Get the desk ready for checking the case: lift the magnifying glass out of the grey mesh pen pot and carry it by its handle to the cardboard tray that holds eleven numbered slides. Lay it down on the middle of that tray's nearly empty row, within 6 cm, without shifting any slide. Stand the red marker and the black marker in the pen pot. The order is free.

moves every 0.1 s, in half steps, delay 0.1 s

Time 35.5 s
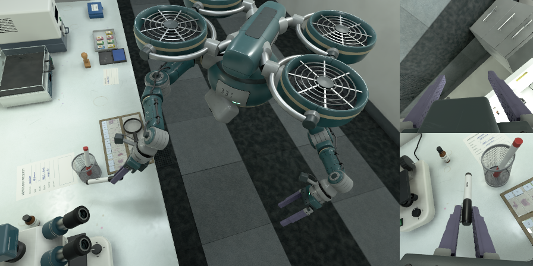C553 R439698342444579478520539590019e470652410 L590727327441577476480457412080e630694395

R469456504467532461500e469472524
R468458508469532461500
R465460513469534461500
R462462517467534459500
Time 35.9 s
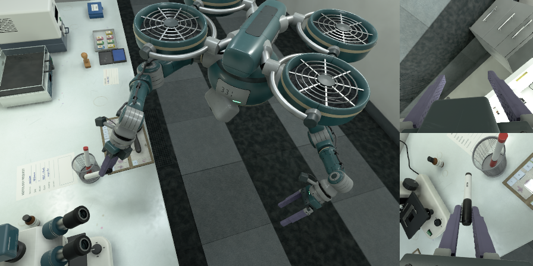C553 R432689343461587469552548571019e463647416 L590727327441577476480457412080e629693395

R460462518467532461500e467500532
R457464522469532461500e472504529
R456468526469534461500e471508531
R453470529467534459500e468504538
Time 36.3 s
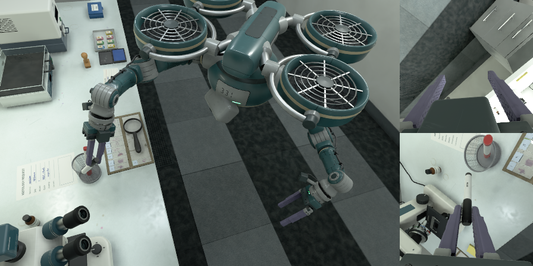C553 R424681348478587456579542544019e457648422 L590727327441577476480457412080e630694395

R454474534467534461500
R454476536469534461500
R456482536469532461500
R456484538469532461500
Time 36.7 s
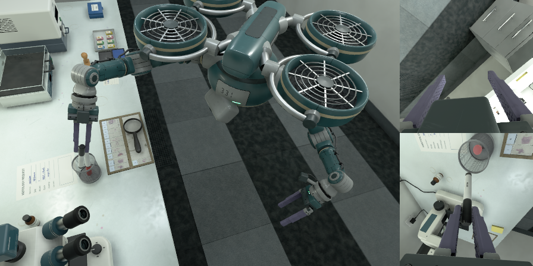C553 R414677355490580440596524515019e451650432 L590727327441577476480457412080e630694395

R462494537473530464500
R469504533476524469500
R479512524482518478500
R487510514490510488500
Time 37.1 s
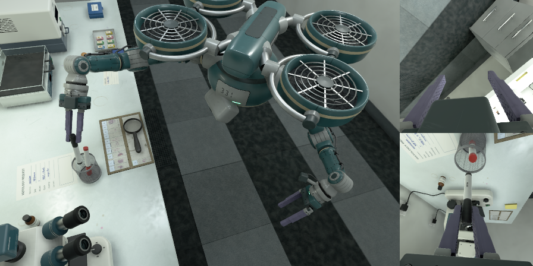C553 R408677362495570428600502495019e447655442 L590727327441577476480457412080e630694395

R495508505495506495500
R498504502498502498500
hold
hold
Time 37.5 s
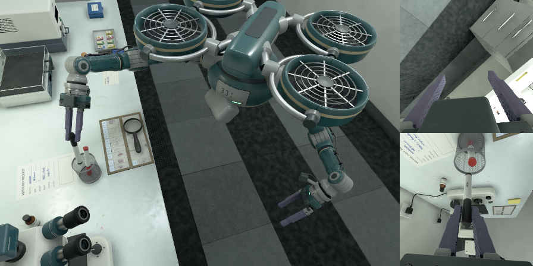C553 R407678362495568427600500492019e446656444 L590727327441577476480457412080e630694395

hold
R500508500
R500520498
R499540496
R499558494
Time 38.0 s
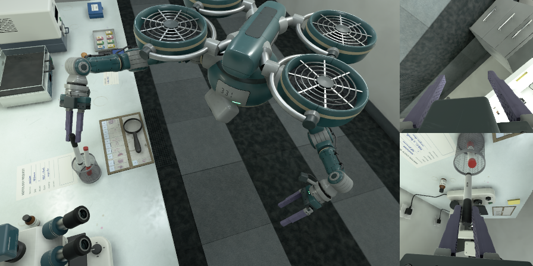C553 R407680362495568427600500493019e447658444 L590727327441577476480457412080e630694395

R499568494
R499570494
R499570494
R499566494
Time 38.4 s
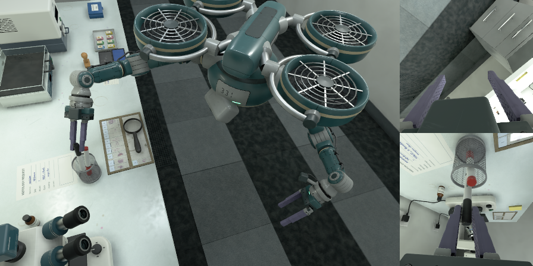C553 R407694361495568427600500493019e448665444 L590727327441577476480457412080e630694395

R499556494
R499544496
R498530498
R500516498500500502511
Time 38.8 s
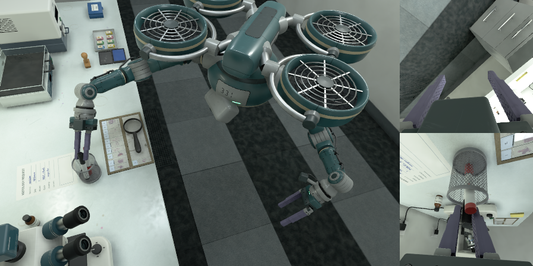C553 R407705360495568427600500493019e449668442 L590727327441577476480457412080e630694395

R500508500
hold
R500500500
hold
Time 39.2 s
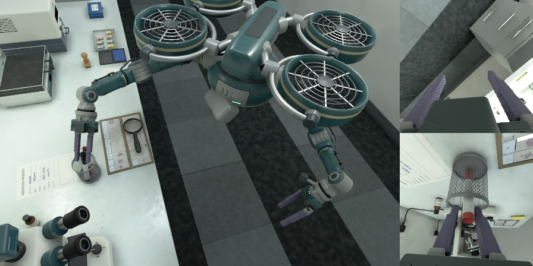C553 R407707360494568427600501493030e449669443 L590727327441577476480457412080e630694395

hold
hold
R500490502
R501478506
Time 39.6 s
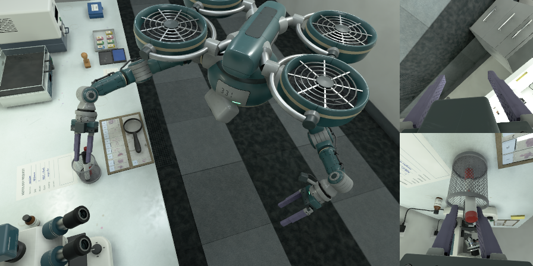C553 R407706360494568427600500493030e449669443 L590727327441577476480457412080e630694395

R499460514
R500446520500500500530
R503438527
R503444535e486478540
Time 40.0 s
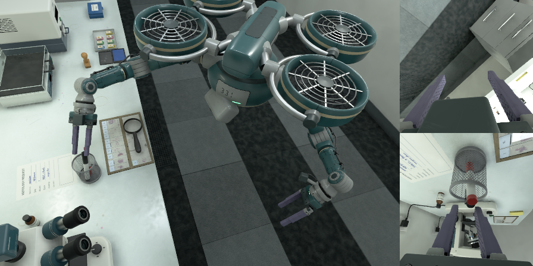C553 R407696364494568427600501492035e447666448 L590727327441577476480457412080e630694395

R505462546e487482553
R504478552
R505494546
R502498529
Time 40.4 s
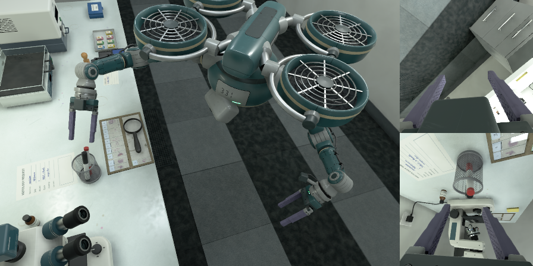C553 R407690372494568427600501492060e445663456 L590727327441577476480457412080e630694395

R501500515
hold
hold
hold
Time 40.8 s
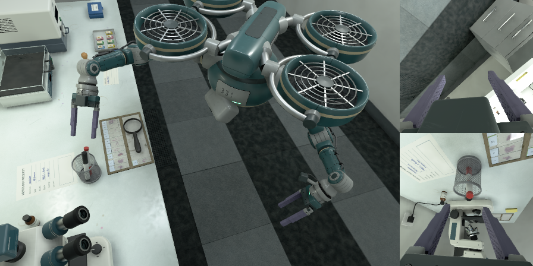C553 R408690375494568427600501493060e445663461 L590727327441577476480457412080e630694395

hold
hold
hold
hold
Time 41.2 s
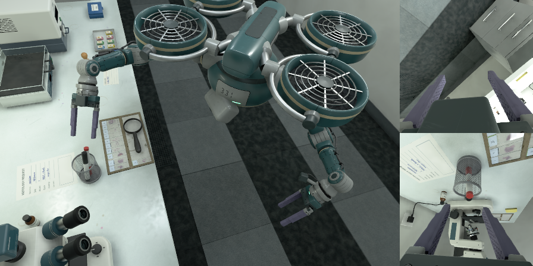C553 R408690375494568427600501493060e445663461 L590727327441577476480457412080e630694395

hold
hold
hold
hold
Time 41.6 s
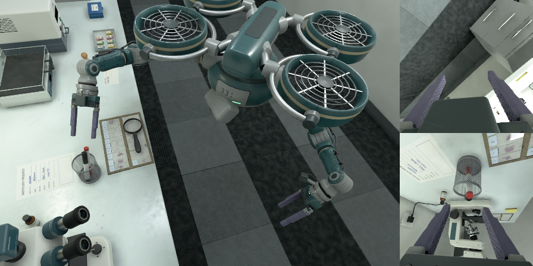C553 R408690375494568427600501493060e445663461 L590727327441577476480457412080e630694395

done
